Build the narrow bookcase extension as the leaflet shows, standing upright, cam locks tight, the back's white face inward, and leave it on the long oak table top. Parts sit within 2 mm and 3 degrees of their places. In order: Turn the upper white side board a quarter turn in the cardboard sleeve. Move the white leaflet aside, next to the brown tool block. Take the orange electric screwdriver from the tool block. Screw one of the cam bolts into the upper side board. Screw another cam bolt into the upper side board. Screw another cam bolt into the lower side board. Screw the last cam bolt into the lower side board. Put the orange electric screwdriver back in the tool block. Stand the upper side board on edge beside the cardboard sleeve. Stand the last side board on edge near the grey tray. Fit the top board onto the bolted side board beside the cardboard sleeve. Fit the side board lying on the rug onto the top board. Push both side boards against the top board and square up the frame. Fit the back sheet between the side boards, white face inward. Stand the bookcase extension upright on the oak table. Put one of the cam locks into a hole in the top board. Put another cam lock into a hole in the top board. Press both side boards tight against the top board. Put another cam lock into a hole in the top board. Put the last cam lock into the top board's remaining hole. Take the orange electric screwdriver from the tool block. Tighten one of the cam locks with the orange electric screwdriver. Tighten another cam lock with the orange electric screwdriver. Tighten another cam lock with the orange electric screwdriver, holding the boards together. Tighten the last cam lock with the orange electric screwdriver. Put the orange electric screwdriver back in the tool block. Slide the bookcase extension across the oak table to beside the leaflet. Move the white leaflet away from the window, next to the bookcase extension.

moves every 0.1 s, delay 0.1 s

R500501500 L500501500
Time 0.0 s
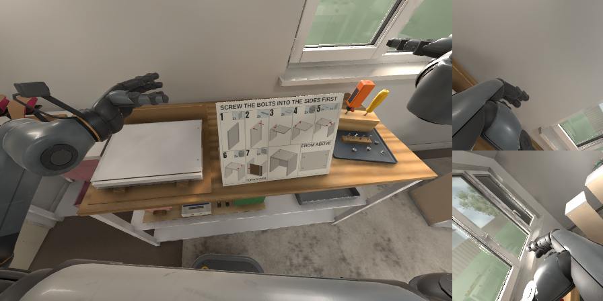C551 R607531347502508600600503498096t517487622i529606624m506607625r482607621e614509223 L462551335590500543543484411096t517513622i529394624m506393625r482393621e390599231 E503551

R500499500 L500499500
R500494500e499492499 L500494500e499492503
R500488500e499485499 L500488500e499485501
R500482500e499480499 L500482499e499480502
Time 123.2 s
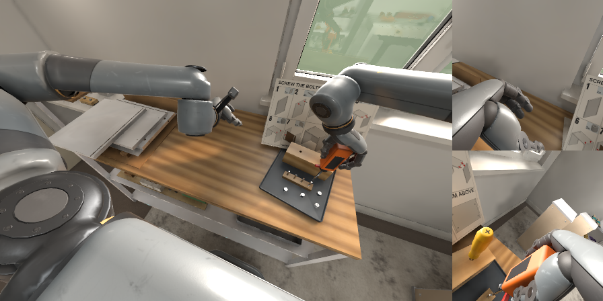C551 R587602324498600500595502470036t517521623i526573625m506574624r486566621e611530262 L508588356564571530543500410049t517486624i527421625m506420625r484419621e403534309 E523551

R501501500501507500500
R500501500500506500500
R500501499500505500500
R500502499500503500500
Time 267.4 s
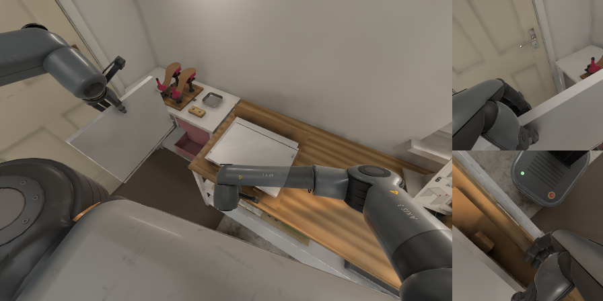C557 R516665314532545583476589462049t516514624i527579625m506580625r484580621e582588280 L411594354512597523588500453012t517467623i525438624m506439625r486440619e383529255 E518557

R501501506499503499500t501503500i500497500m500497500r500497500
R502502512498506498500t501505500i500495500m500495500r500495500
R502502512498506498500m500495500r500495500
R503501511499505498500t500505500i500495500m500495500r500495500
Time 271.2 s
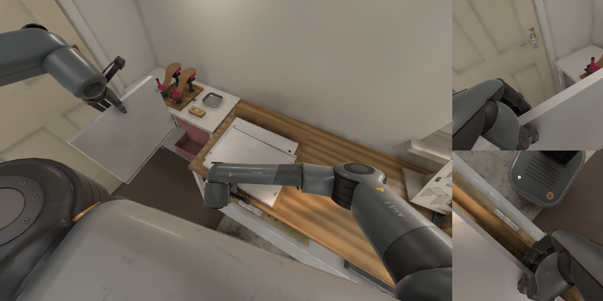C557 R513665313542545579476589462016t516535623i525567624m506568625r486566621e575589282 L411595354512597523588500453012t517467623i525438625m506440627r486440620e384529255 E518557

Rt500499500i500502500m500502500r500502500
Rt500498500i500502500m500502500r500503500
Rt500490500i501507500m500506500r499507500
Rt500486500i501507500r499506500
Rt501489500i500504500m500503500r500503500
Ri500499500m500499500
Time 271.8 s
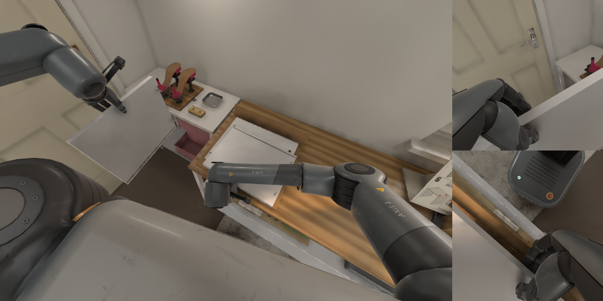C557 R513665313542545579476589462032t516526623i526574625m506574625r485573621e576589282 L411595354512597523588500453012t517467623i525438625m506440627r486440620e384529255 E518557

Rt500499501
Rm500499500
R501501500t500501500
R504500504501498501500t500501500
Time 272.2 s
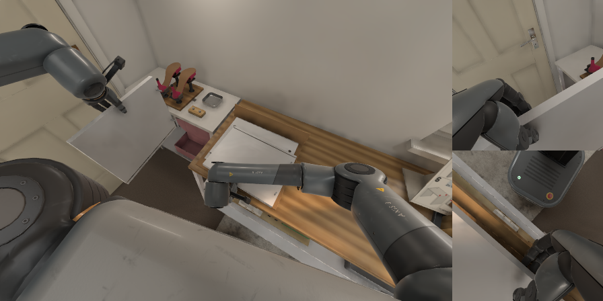C557 R513665313542545579476589462036t517520624i526573625m506573625r485573621e576589282 L411595354512597523588500453012t517467623i525438625m506440627r486440620e384529255 E518557

R507500507502496502500m500499500r500499500 Lt505466484m500513494r499502499
R508500508502495503500t500501500i500499500
R506500506501495503500
R504500503
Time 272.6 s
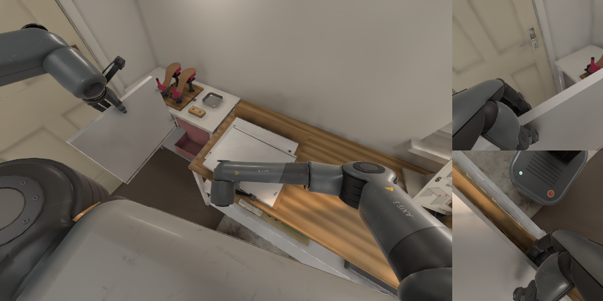C557 R515665317536545582475589462035t517521624i526572625m506572625r485573621e579587282 L411595354512597523588500453012t517467623i525438625m506440626r486440619e384529255 E518557

hold
R500501500501500500500
Rt500503500i500497500m500496500r500499500
Rt500505500i500496500m500495500r500499500
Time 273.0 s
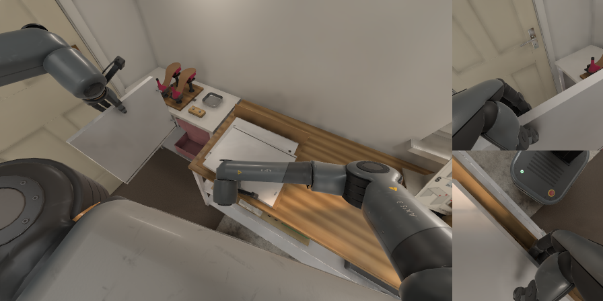C557 R516665317534545583475589462034t517522624i526572625m506572625r485573621e581586281 L411595354512597523588500453012t517467623i525439625m506440626r486440619e384529255 E518557

Ri500496500m500495500r500501500
Rt500504500i500496500m500499500r500501500
R501500499t500504500i500495500m500500499r500501500
Ri500501500r500499500 Lr499501500
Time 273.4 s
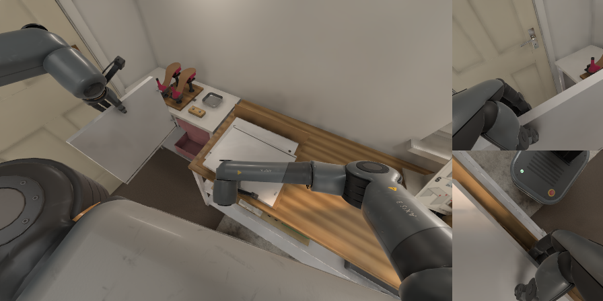C557 R516665317534545583475589462025t517527623i525568625m506569625r485574621e581587281 L411595354512597523588500453012t517467623i525439625m506440626r486440619e384529255 E518557

Rt500503500i500501500r500499500
Rt500504500
Rm500500501
Rt500504500m500500501
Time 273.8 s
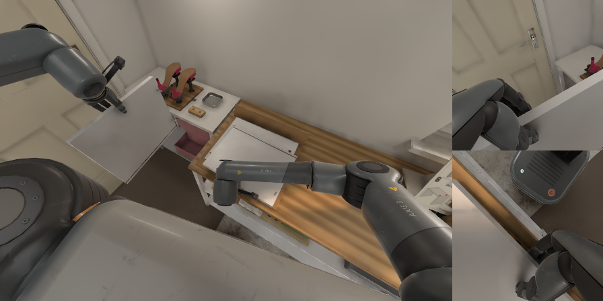C557 R516665317534544583475589462022t517531624i525569625m506570624r485573621e581586281 L411595354512597523588500453012t517467623i525439625m506440626r486439620e384529255 E518557

Rt500503500m500499500
Rt500503500m500500499
Rt500501499i500497499m500497499
Rt501514495i499490497m500494498r500497499
Rt503527488i499483495m500490497r500495499
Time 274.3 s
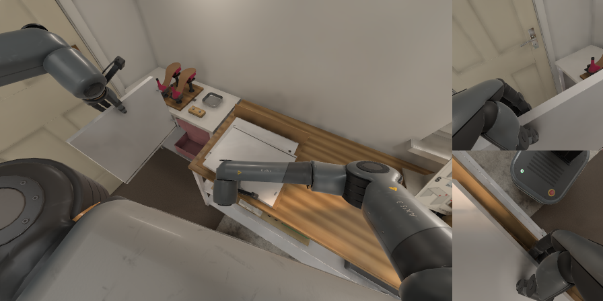C557 R516665317534544583475589462019t517533623i525568625m506570625r485574621e581586281 L411595354512597523588500453012t517467623i525439625m506440626r486439620e384529255 E518557

Rt504532484i498480493m500489496r500494499
Rt505531485
Rt505530486m500489496
hold
Rr500494499
hold
R501497499499500501500
R501489499496500503500
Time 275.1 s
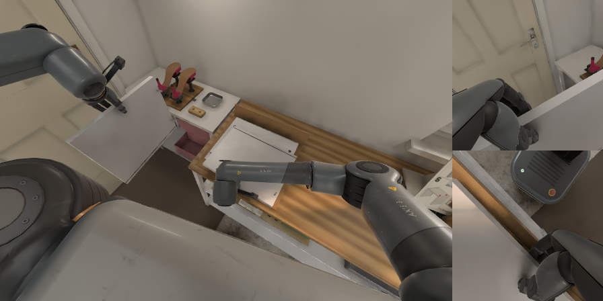C557 R516665317534544583476590463015t516536622i525566624m506568624r485572621e580587281 L411595354512597523588500453012t517467623i525439625m506440626r486439620e384529255 E518557

R501478500494500505500
R502466501492500506500
R503458501489500507500
R503454502488500508500
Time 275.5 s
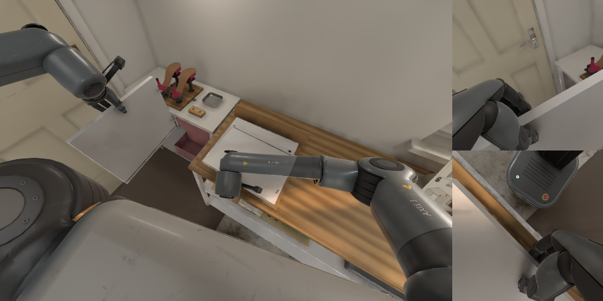C557 R516657318532552579471585456014t516537622i525566624m506568624r485572621e585582282 L411595353512597522588500453012t517467623i525439625m506440626r486439620e384529255 E518557

R504453504488500508500
R506454505487500508500
R506456507487500509500
R507458509487500509500
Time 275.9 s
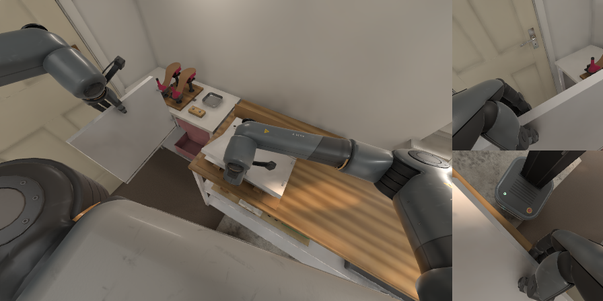C557 R517637320524570567461570440013t517537622i525566624m506568624r485570621e594574281 L411595353512597522588500453012t517467623i525439625m506440626r486439620e384529255 E518557

R508460509487500509500
R508462510488500509500
R508466510488500508500
R509469512487500508500
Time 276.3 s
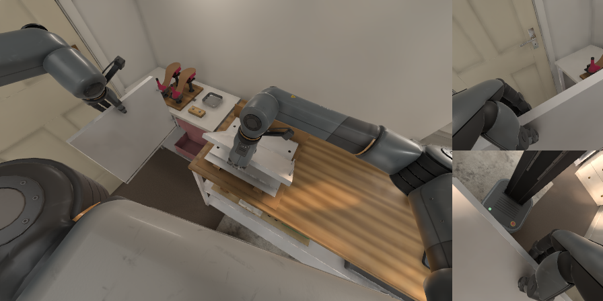C557 R520621324513585552453551428013t517538622i525566624m506567624r485569621e598570280 L411595353512597522588500453012t517467623i525439625m506440626r486439620e383529255 E518557

R510472513487500508500t505528486r500496499
R510475514487500508500 Lt506466484m500514493r499502500
R511478514487500509500t505529486i498480494m500490497r500496499
R511480514488500509500
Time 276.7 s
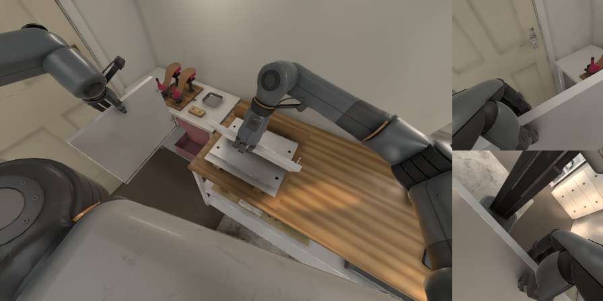C557 R524609330501594534448529420012t517537622i525566624m506567624r486568620e597568281 L411595353512597522588500453012t517467623i525439625m506440626r486439620e383529255 E518557

R512482514488500508500 Lr499502499
R515483512488499508500
R520484505490496507500t505531485
R531485487495490503500t505532484i498480493m500490497r500498500e516482495
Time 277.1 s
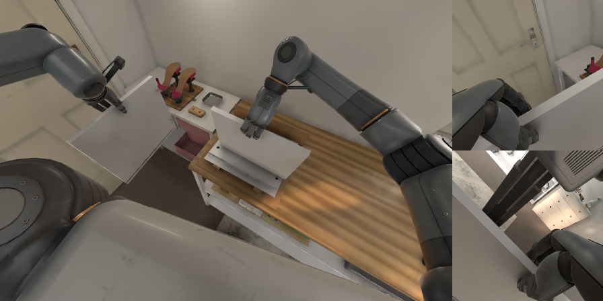C557 R529603337488598514446506416012t517537623i525565624m506566624r486567620e593567284 L411595353512597522588500453012t517468623i525439625m506440626r486440620e383529255 E518557

R540487472499485500500e532472485
R544487465500484499500e537466478 L501495496
R544488463500483499500e534464476
R543489464500483499500e531461475
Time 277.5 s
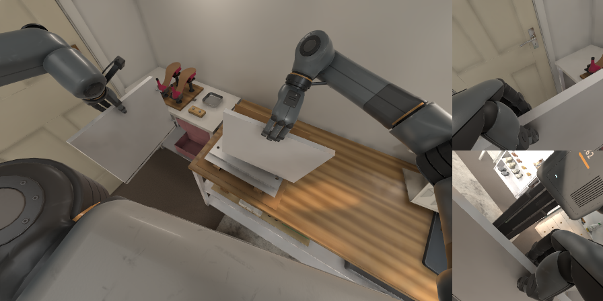C557 R544598328483598507462500407012t518537623i525565625m506565625r486566620e604558278 L411595353512597522588500453012t517468623i525439625m506440626r486440620e383529255 E518557

R542490465500483500500e526463472
R542492465500483500500e524468469
R542494465500484499500e520472469
R543496465499485499500e518473467 Lr499501500
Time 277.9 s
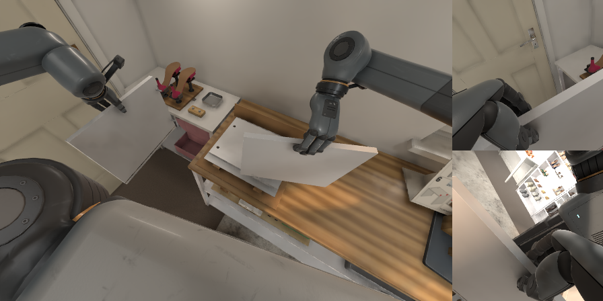C557 R562594314482598503487500401012t518537623i525565625m506565625r486566620e616544266 L411594353512597522588500453012t517468623i525439625m506440626r486440620e383529254 E518557

R544498464499485499500e517479464
R543499465500485499500e514480463
R543501465500485499500e511482463
R542500466500486499500e510486461
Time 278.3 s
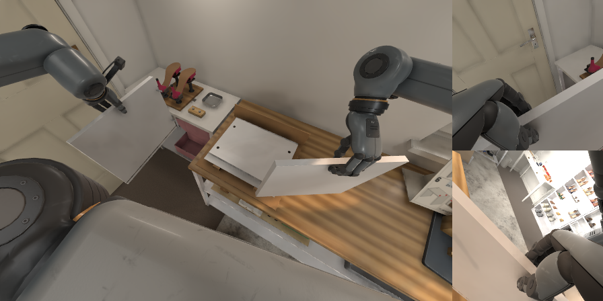C557 R580595300482598499510500400012t518537623i525565625m506565625r486566620e623535251 L411595354512597522588500453012t517468623i525439625m506440626r486440620e383529255 E518557

R542500466500486499500e508490460
R542501465499485500500e506492459
R543501465499485500500e504492456
R543501466500486499500e501492456
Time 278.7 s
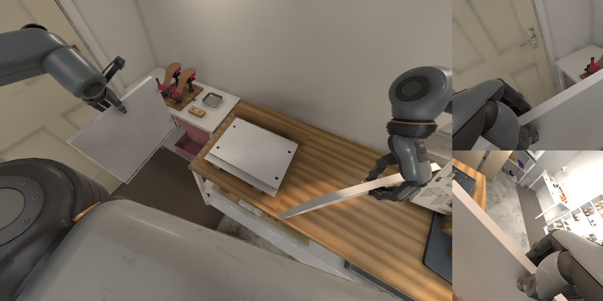C557 R598596285482598495531500405012t518537623i525565625m506565625r486566620e627531234 L410595354512597522588500453012t517468623i525439625m506440626r486440620e383529255 E518557

R542501466500486499500t503532484i498479492r500498500e498493455
R542501466500486499500e495493454
R542501467500486499500
R542502467500486499500
